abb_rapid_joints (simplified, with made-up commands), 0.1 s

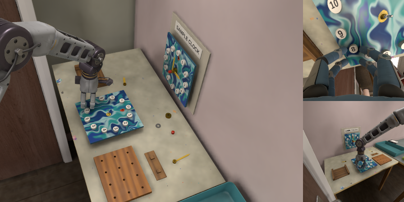R joints -38 45 88 8 52 140, 763 397 852, -13 4 -99, -29 -96 0, 29, tips 18 -22 147, 18 22 146, -18 22 146, -18 -22 147. Torso joints 371. Base. Camera 630 -412 1723, 32 60 -73, 91 -40 7
MoveAbsJ [-37.8,44.6,87.7,8.2,52.3,139.5], v10, fine, tool0;
g_MoveTo 28.8;
Set_thumb [18.4,-22.4,146.7];
Set_index [18.4,22.4,146.2];
Set_middle [-18.4,22.2,146.4];
Set_ring [-18.4,-22.1,146.8];
Set_torso [370.7];
Set_base [0.0,0.0,0.0];

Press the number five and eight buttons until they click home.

MoveAbsJ [-37.8,43.9,87.8,7.9,52.7,139.6], v30, fine, tool0;
g_MoveTo 35.8;
Set_thumb [18.4,-27.4,146.7];
Set_index [18.4,27.4,146.2];
Set_middle [-18.4,27.6,146.4];
Set_ring [-18.4,-27.6,146.8];
